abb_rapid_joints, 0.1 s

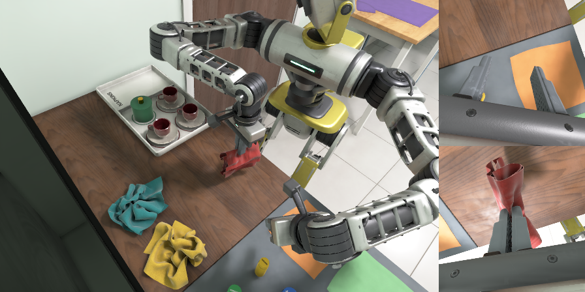R joints 98 20 -89 110 99 -91 108, 355 -18 132, 0 0 -100, -32 -95 0, 3. L joints 91 40 -85 70 122 -100 -97, 474 186 146, -36 -42 -83, -75 66 0, 52. Torso joints 317. Base. Camera 813 236 750, -53 -38 -76, -63 78 5
T_ROB_R: MoveAbsJ [98.3,20.2,-88.9,109.7,98.6,-91.0,108.3], vmax, fine, tool0;
T_ROB_R: g_MoveTo 3.2;
T_ROB_L: MoveAbsJ [90.6,40.0,-85.2,69.9,122.1,-100.4,-96.5], vmax, fine, tool0;
T_ROB_L: g_MoveTo 52.0;
Set_torso [317.3];
Set_base [0.0,0.0,0.0];

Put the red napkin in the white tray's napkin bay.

T_ROB_R: MoveAbsJ [98.3,20.2,-88.9,109.8,98.6,-91.0,108.3], vmax, fine, tool0;
T_ROB_R: g_MoveTo 0.0;
T_ROB_L: MoveAbsJ [89.2,39.5,-84.2,67.4,124.9,-101.6,-97.2], vmax, fine, tool0;
Set_base [-0.2,0.0,0.0];
